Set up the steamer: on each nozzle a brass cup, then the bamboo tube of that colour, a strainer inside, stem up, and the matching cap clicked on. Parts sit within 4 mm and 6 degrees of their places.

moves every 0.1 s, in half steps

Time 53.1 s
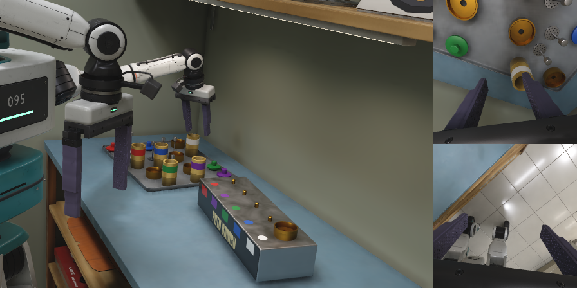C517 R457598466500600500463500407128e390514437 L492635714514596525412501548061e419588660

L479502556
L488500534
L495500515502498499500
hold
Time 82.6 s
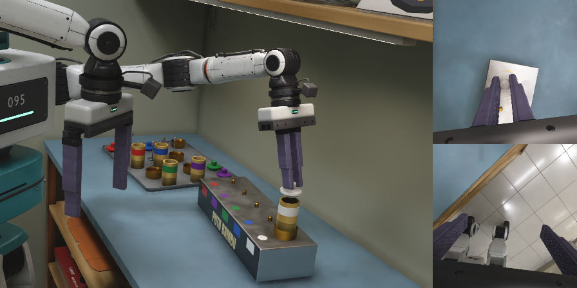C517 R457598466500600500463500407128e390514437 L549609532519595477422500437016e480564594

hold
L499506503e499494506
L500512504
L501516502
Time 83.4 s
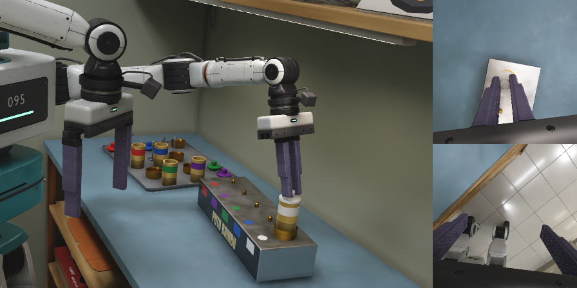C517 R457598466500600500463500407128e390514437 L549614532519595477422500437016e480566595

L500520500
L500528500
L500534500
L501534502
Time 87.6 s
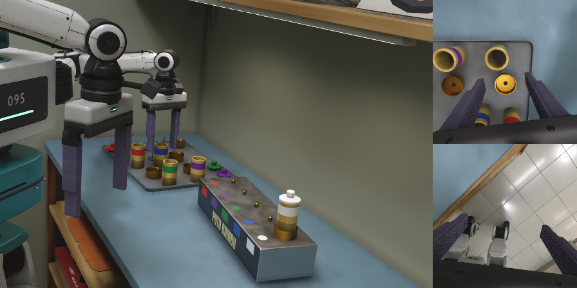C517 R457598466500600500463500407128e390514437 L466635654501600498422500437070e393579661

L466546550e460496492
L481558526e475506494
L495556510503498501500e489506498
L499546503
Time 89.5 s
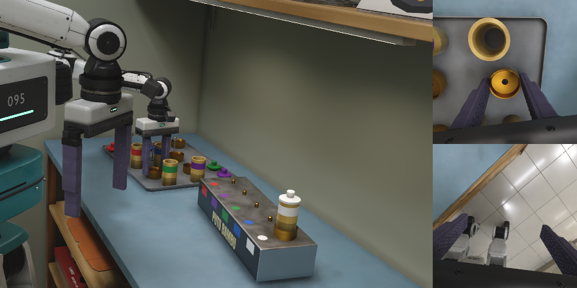C517 R457598466500600500463500407128e390514437 L462656660500600500422500437053e388579661

L500482500
L499462498e494502499
L501436497e497502499
L506416494
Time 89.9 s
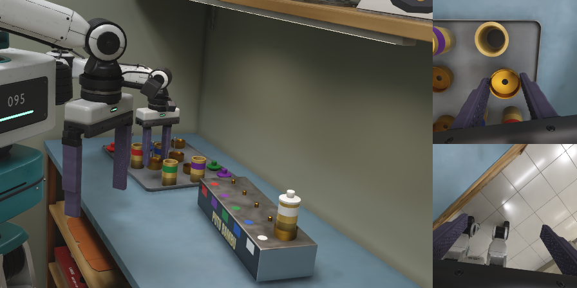C517 R457598466500600500463500407128e390514437 L462646659500600500422500437053e387580660

L510416489
L514428481
L527452464
L543474444
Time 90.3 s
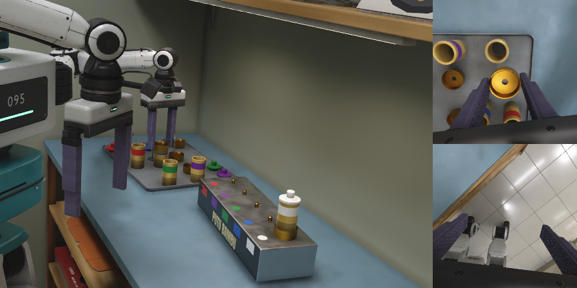C517 R457598466500600500463500407128e390514437 L467633653500600500422500437053e392577661

L556488429e569500508
L563494417e581502505
L567494412e588498501
L567494412e592496496
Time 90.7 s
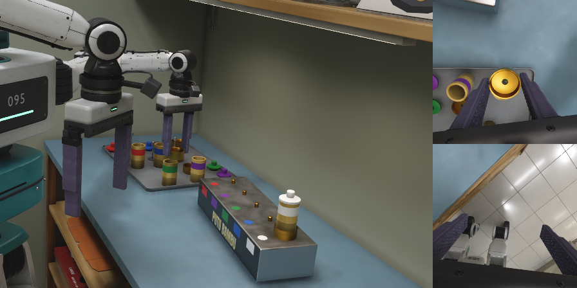C517 R457598466500600500463500407128e390514437 L480631635500600501422500437053e409576662

L566494413
L566494413
L567494412
L567494412
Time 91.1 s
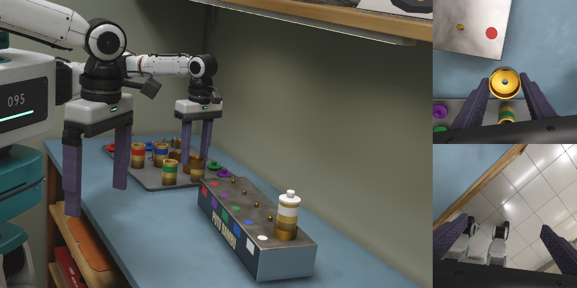C517 R457598466500600500463500407128e390514437 L495630616499600500422500437053e431575658

L567492412
L566492413
L566494413
L567494412e579492438
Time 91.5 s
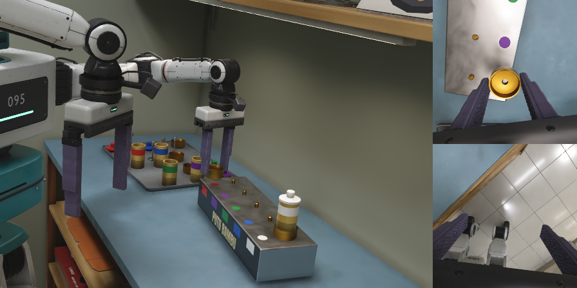C517 R457598466500600500463500407128e390514437 L509629596499600500422499437053e451575646

L567494412
L567492412
L566494413
L567494415
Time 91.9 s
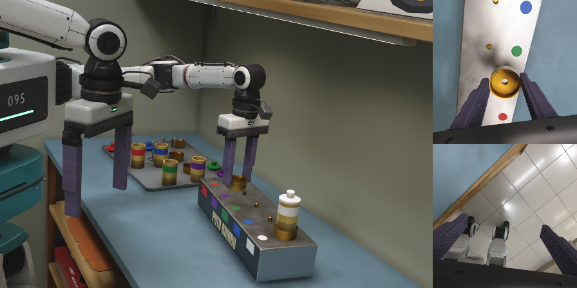C517 R457598466500600500463500407128e390514437 L523627577499600500422499437053e468573629

L567494415
L566494413e548486401
L563500417e538486400
L558506427
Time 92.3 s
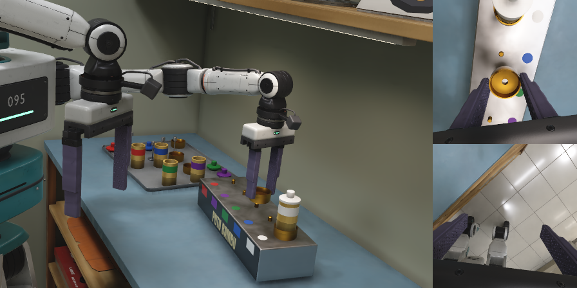C517 R457598466500600500463500407128e390514437 L537627558499600500422499437053e478571607

L544514446
L528518466
L515514486
hold
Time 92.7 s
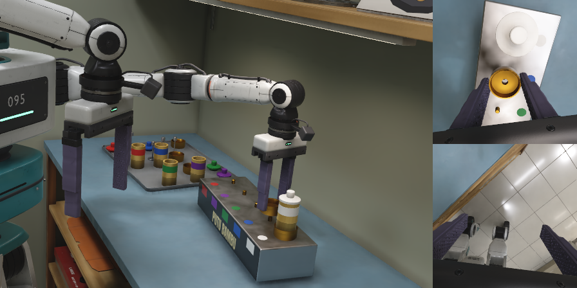C517 R457598466500600500463500407128e390514437 L542630552500600500422500437053e481572594

hold
hold
L501504502
L501512502
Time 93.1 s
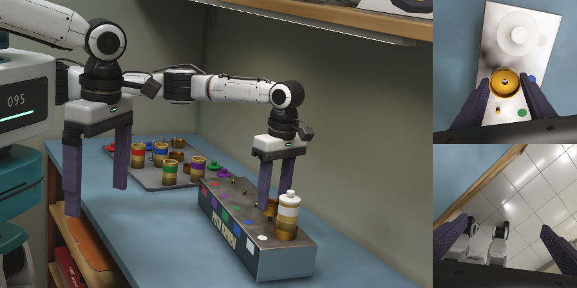C517 R457598466500600500463500407128e390514437 L542631552500600500422500437053e481572594

L501518502
L501520502
L500518500
L500516500
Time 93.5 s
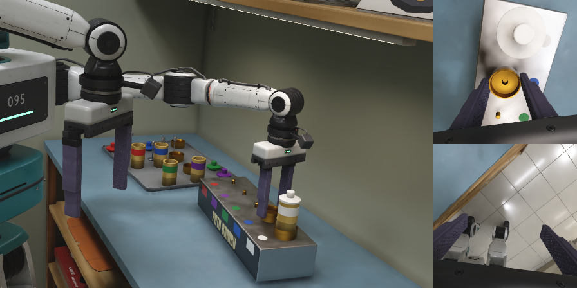C517 R457598466500600500463500407128e390514437 L542635552500600500422500437053e481574595

L500510500
hold
hold
L500500500500500500512
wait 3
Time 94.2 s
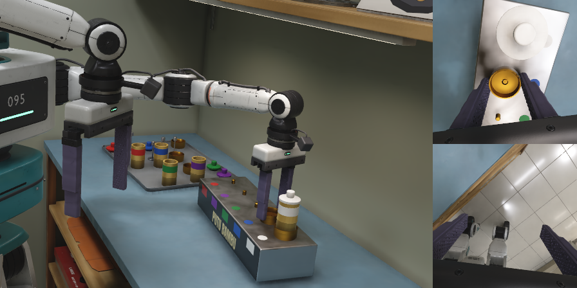C517 R457598466500600500463500407128e390514437 L542636552500600500422500437061e481575595

hold
hold
L500496500
L498482501
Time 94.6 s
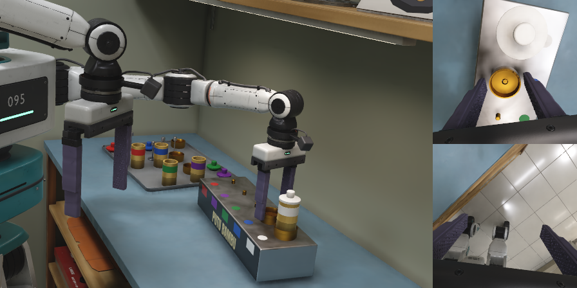C517 R457598466500600500463500407128e390514437 L542635552500600500422500437065e481575595

L496466505
L486456523
L475458542500498500496
L460472568e477488586
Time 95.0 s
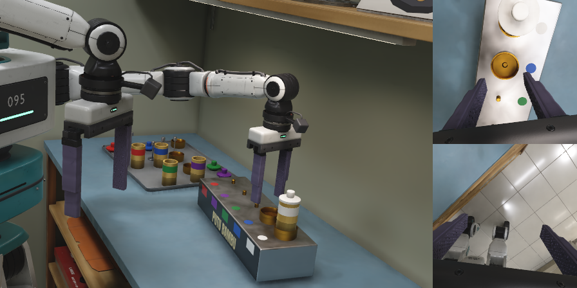C517 R457598466500600500463500407128e390514437 L538627558500600500423500437065e480572601

L450488586500500500500
L444500595
L441508594
L441510594
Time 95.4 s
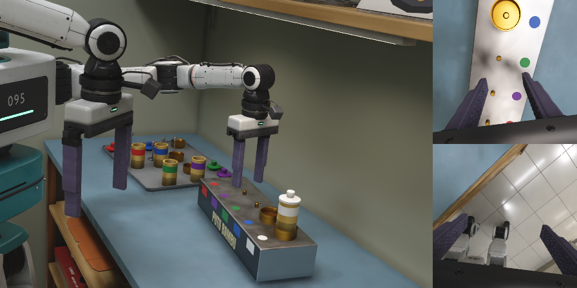C517 R457598466500600500463500407128e390514437 L527627579501600500423501437061e471572624

L442510596
L441508597
L442508596
L444508595
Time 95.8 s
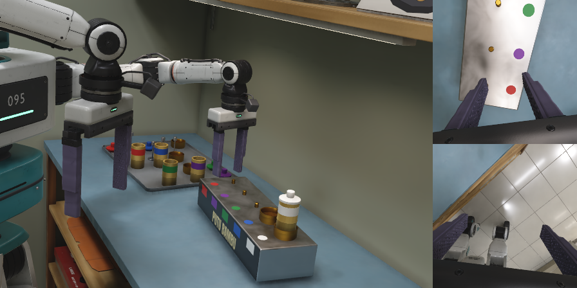C517 R457598466500600500463500407128e390514437 L514629600501600500423501437061e456574642

L441508594
L441508594
L444508595
L444510595
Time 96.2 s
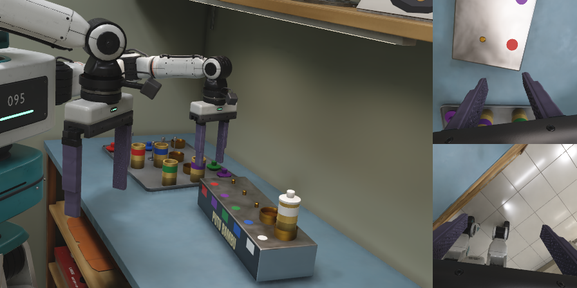C517 R457598466500600500463500407128e390514437 L502630621501600500422500437061e438575654

L443508593e417504534
L443508593e420506527
L442508596e421504522
L442508596e425502517
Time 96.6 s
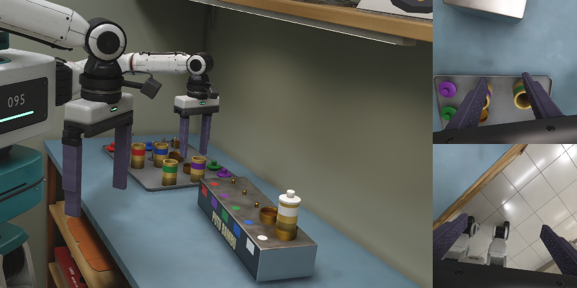C517 R457598466500600500463500407128e390514437 L490632642501600500422500437061e420575661

L444508595e428504510
L444508595e431502506
L444508595e438504499
L442508596
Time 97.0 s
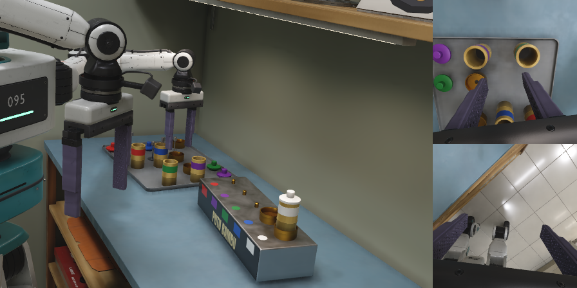C517 R457598466500600500463500407128e390514437 L478634663500600500422500437061e404576662

L443508593
L445508589
L452506581
L463504564
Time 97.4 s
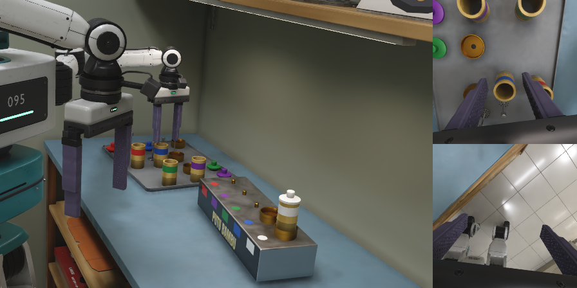C517 R457598466500600500463500407128e390514437 L467635681500600500422500437061e395576662

L474504545e487504499
L486502523e496504500
Le502506499
hold
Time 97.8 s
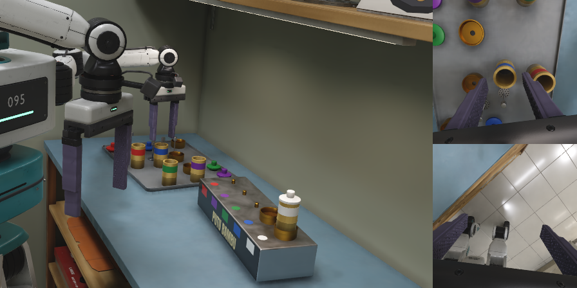C517 R457598466500600500463500407128e390514437 L464636686500600500422500437061e393577662

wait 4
L502500499
hold
hold
hold
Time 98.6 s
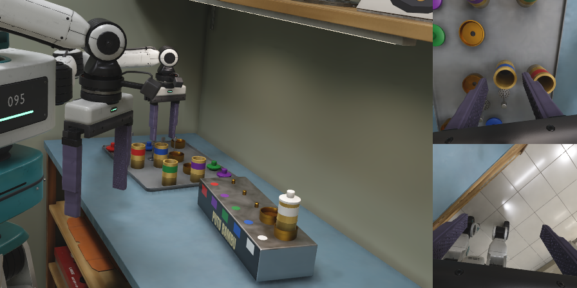C517 R457598466500600500463500407128e390514437 L465636686500600500422500437061e394577662

L500514500
L500528500
L500538500
L500542500
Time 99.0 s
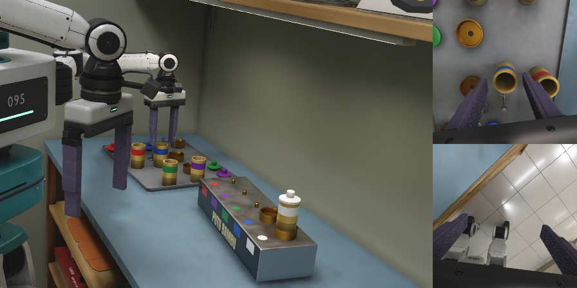C517 R457598466500600500463500407128e390514437 L465641686500600500422500437061e393578662

L500536500
L500524500500500500473
L500512500
hold
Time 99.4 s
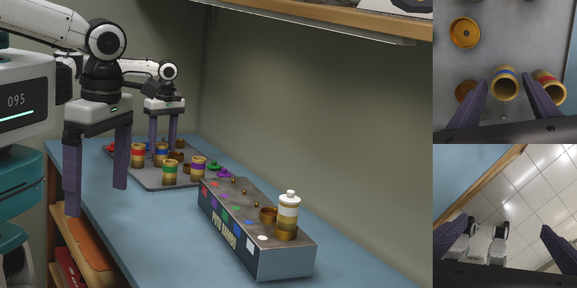C517 R457598466500600500463500407128e390514437 L465647686500600500422500437053e393578662

L500502500
hold
hold
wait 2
L500484500
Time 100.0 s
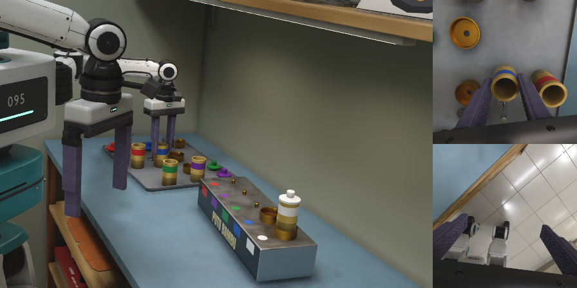C517 R457598466500600500463500407128e390514437 L464647686500600500422500437044e393578662

L502464499
L506446491
L512438478
L526442455
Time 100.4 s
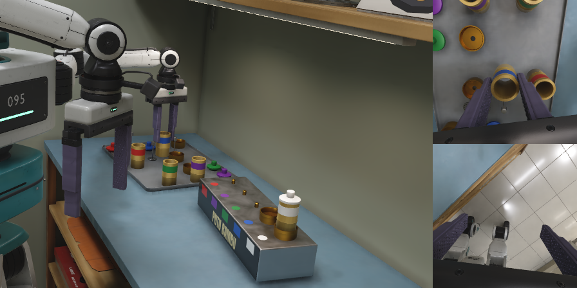C517 R457598466500600500463500407128e390514437 L466635682500600500423501437044e394576662

L541450434
L548452422
L549456417e544484503
L551466413
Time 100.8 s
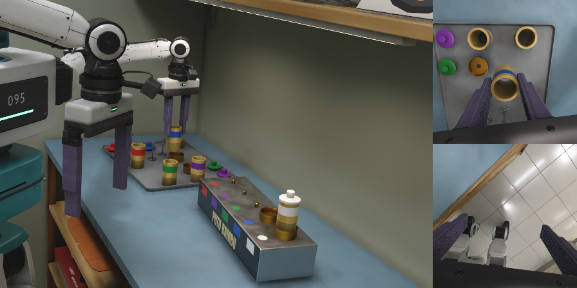C517 R457598466500600500463500407128e390514437 L477625665500600501423501437044e402574662

L555476411
L555486408
L557492407
L555494408
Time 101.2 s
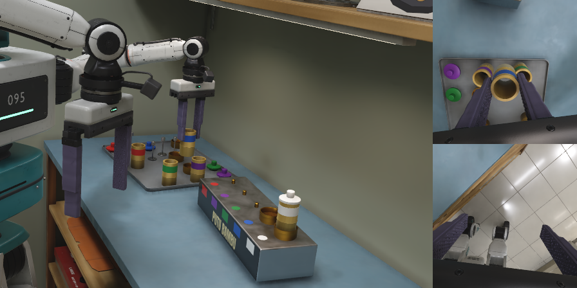C517 R457598466500600500463500407128e390513437 L488622645500600501422500437044e415573661

L555494408
L557496407
L557496407
L555494408
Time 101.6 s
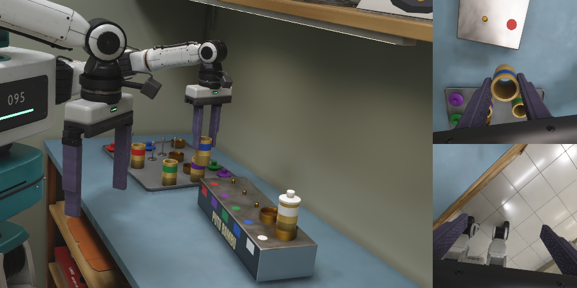C517 R457598466500600500463500407128e390513437 L500621624500600500423500437044e433573657

L555492408
L555490408
L555488408
L556488410
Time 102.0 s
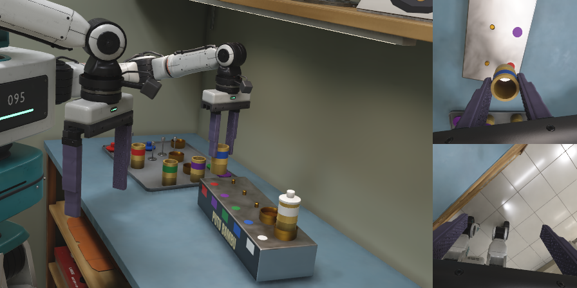C517 R457598466500600500463500407128e390513437 L512619604499600500422500437044e452575646

Re500502500 L557488407e572494435
L557488407
L555488408
L555490408
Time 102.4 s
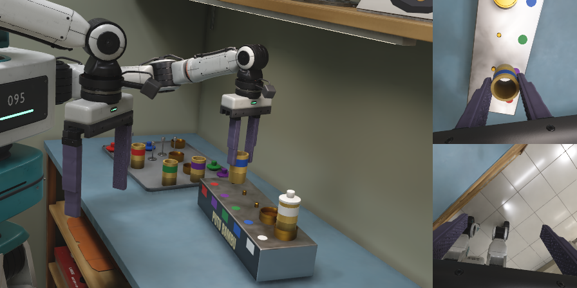C517 R457598466500600500463500407128e390513437 L524616583499600500422500437044e467573630

L556490410
L555490408
L555490408
L554496413
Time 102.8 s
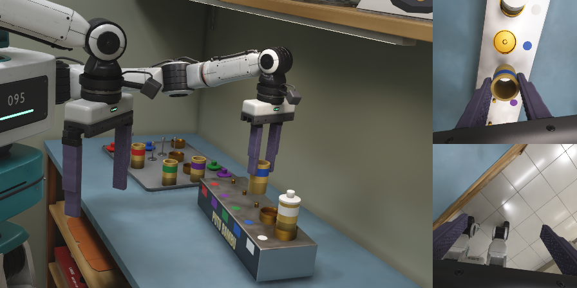C517 R457598466500600500463500407128e390513437 L536614563499600500422499437044e478571608

L548504422
L536514441
L524520463
L512516485
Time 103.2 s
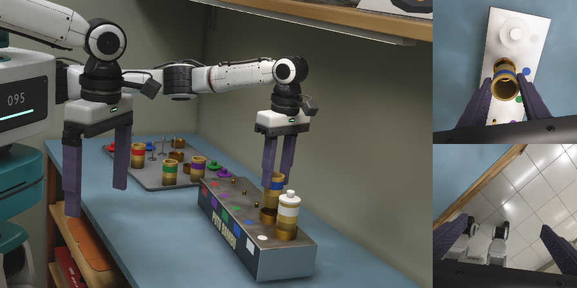C517 R457598466500600500463500407128e390513437 L542617552499600500422500437044e481569591

L505506497
hold
hold
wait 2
L500508500
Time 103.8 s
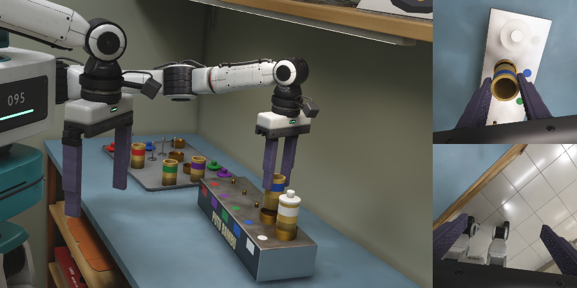C517 R457598466500600500463500407128e390513437 L542618552500600500422500437044e481569591

L500516500
L500520500e500504504
L500518500e498500508
L500518500e498506508
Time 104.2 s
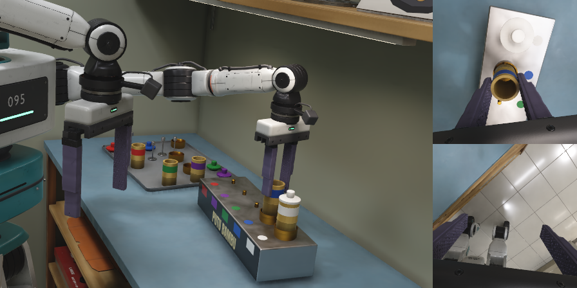C517 R457598466500600500463500407128e390514437 L543622552500600500422500437044e481570592

L500518500
L500512500
hold
L499502498
hold
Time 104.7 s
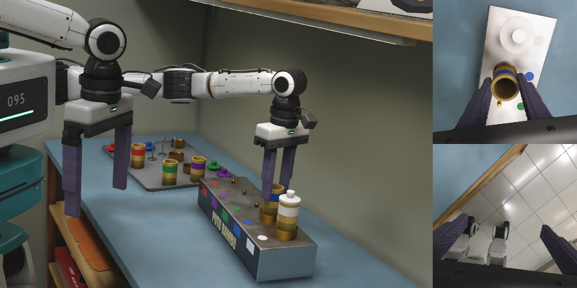C517 R457598466500600500463500407128e390514437 L542624552500600500422500437044e481572592

L500502500500500500512
hold
hold
hold
L500496500
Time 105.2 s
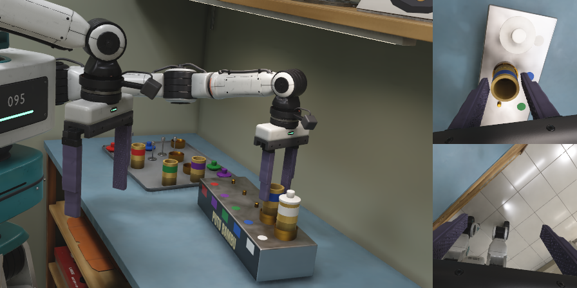C517 R457598466500600500463500407128e390514437 L542624552500600500422500437056e481572592

L500480500
L500464500
L495448508
L488442522499498498473
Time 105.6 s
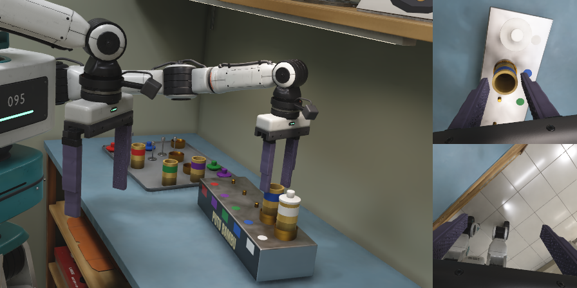C517 R457598466500600500463500407128e390514437 L542617552500600500422500437056e481568592

L476456548496494498500
L463478573495490496500
L455498590494488494500
L451512595492488495500
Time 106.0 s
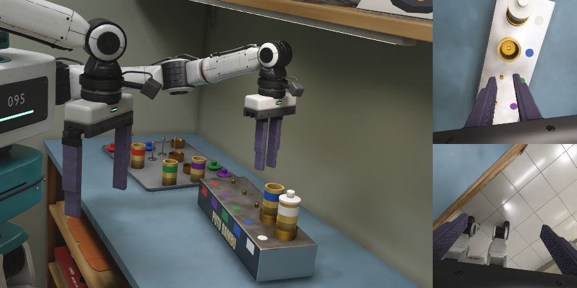C517 R457598466500600500463500407128e390514437 L535611567504600497427501432029e477570612

L451518595493490497500
L452520597495490496500e437514602
L452520597494488494500e427508598
L450518596492488495500
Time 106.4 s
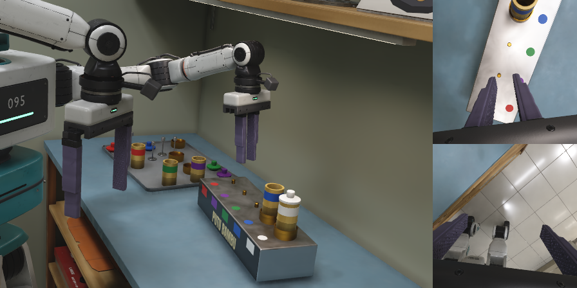C517 R457599466500600500463500407128e390515437 L525615588509599493433501426029e463574635

L450518596494488494500
L452520597495488496500
L453518594495490496500
L454518596494490494500
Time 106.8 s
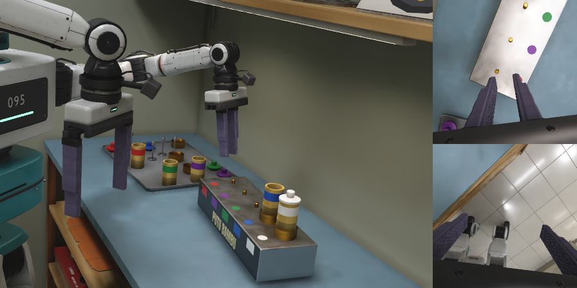C517 R457598466500600500463500407128e390514437 L515619609514598489439500420029e443575652

L452518597496488493500
L452516597496488493500
L451516595496488493500
L452516597496488493500
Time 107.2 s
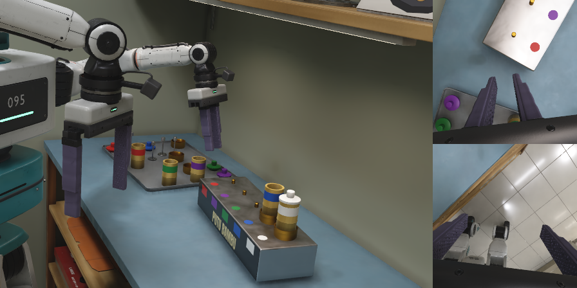C517 R457598466500600500463500407128e390514437 L505623630521597487447500415029e420573661

L452518597497488495500
L452518597497488495500
L452516597496488493500e423508502
L452516597497488492500
